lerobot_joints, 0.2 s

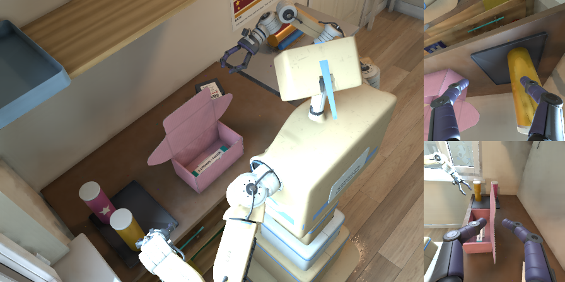R joints 79 38 -46 87 -67 27 151, 469 -88 369, 9 93 -36, 100 -8 4, 28, tips 0 -23 146, 0 22 146. L joints 117 127 -106 127 -66 2 -17, 264 499 139, 58 -19 -80, 30 95 -1, 96, tips 0 56 146, 0 -56 147. Torso joints 466. Base. Camera -313 601 1259, 51 -36 -79, -69 -72 -12
{"right_j1.pos": 78.8, "right_j2.pos": 38.2, "right_j3.pos": -45.9, "right_j4.pos": 87.0, "right_j5.pos": -67.1, "right_j6.pos": 27.3, "right_j7.pos": 151.0, "right_grip.pos": 22, "right_thumb_x.pos": 0.0, "right_thumb_y.pos": -22.6, "right_thumb_z.pos": 146.1, "right_index_x.pos": 0.0, "right_index_y.pos": 21.9, "right_index_z.pos": 146.5, "left_j1.pos": 116.6, "left_j2.pos": 126.9, "left_j3.pos": -106.3, "left_j4.pos": 126.7, "left_j5.pos": -66.2, "left_j6.pos": 1.5, "left_j7.pos": -16.8, "left_grip.pos": 76, "left_thumb_x.pos": 0.0, "left_thumb_y.pos": 56.2, "left_thumb_z.pos": 146.0, "left_index_x.pos": 0.0, "left_index_y.pos": -56.0, "left_index_z.pos": 146.8, "t1.pos": 466.1, "forward.pos": 0.0, "left.pos": 0.0, "turn_left.pos": 0.0}

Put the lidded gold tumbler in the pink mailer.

{"right_j1.pos": 78.9, "right_j2.pos": 38.2, "right_j3.pos": -45.9, "right_j4.pos": 87.0, "right_j5.pos": -67.1, "right_j6.pos": 27.3, "right_j7.pos": 151.1, "right_grip.pos": 22, "right_thumb_x.pos": 0.0, "right_thumb_y.pos": -22.5, "right_thumb_z.pos": 146.3, "right_index_x.pos": 0.0, "right_index_y.pos": 21.8, "right_index_z.pos": 146.8, "left_j1.pos": 118.7, "left_j2.pos": 130.4, "left_j3.pos": -107.8, "left_j4.pos": 117.7, "left_j5.pos": -59.6, "left_j6.pos": 4.3, "left_j7.pos": -24.1, "left_grip.pos": 76, "left_thumb_x.pos": 0.0, "left_thumb_y.pos": 56.4, "left_thumb_z.pos": 145.9, "left_index_x.pos": 0.0, "left_index_y.pos": -56.4, "left_index_z.pos": 146.7, "t1.pos": 465.9, "forward.pos": 0.0, "left.pos": 0.0, "turn_left.pos": 0.0}
